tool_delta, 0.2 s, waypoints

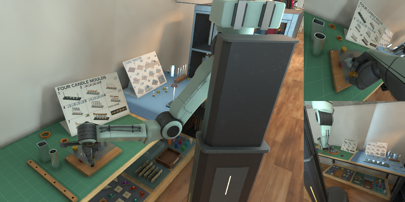R -266 746 803, 0 100 0, -14 0 99, 16, tips 20 39 148, 31 73 149, 8 75 150, -13 52 67. Base. Camera 821, 1 47 88, 100 -3 0

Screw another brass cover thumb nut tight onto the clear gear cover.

R499500499500500499486t500510497i499495499m500495499r500500500 B500500500
